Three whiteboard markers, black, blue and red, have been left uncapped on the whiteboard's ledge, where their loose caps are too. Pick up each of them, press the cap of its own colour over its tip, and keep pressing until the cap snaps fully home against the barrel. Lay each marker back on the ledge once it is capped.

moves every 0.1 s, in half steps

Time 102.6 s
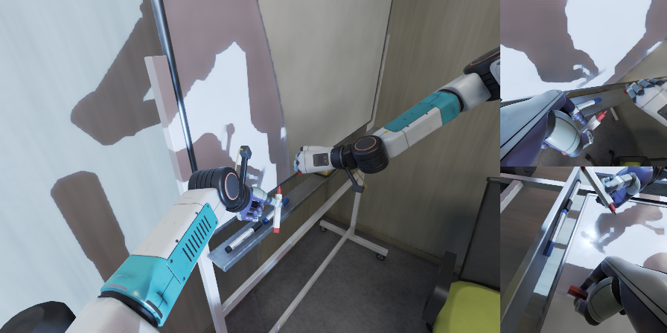C528 R536589413482549586402492484000t515537621i516562622m507532570r492529565l484531556e637523386 L511590367584550519547449428000t517462622i517437622m507467570r492471564l483469556e463558259

R463446445467506508500 Lt501484493
R463448445467504508500
R463448445468504506500e476476512
R463448448468504506500
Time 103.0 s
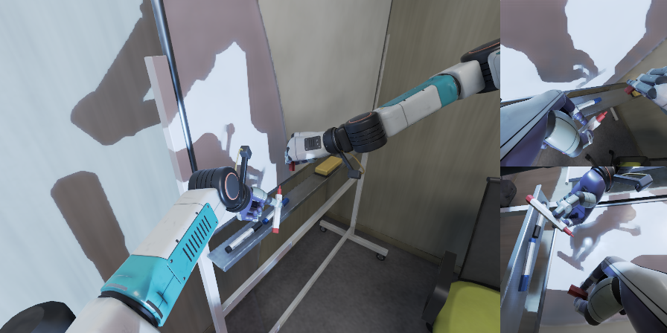C528 R526577399482569570402483492000t515537621i516562622m507532570r492529565l484531556e633519388 L511590367584550519547449428000t516462622i517436622m507467570r492471564l483469556e463558259

R462450447468504506500
R467466445472504506500
R471486447478504504500
R480506456487502503500
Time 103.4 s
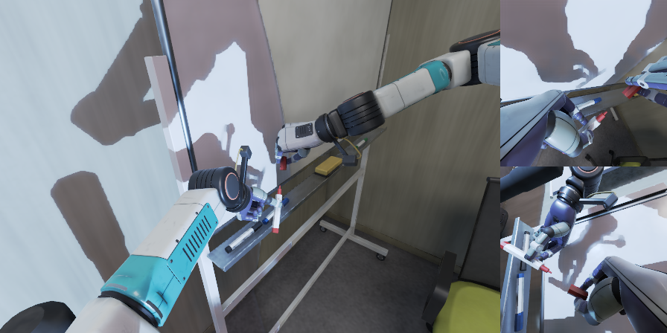C528 R518570387481582554403478499000t515537621i516562622m507532570r492529565l484531556e626516391 L511590367584550519547449428000t516462622i517436622m507467570r492471564l483469556e463558259

R490518470
R496516485
hold
R501500498500500500500
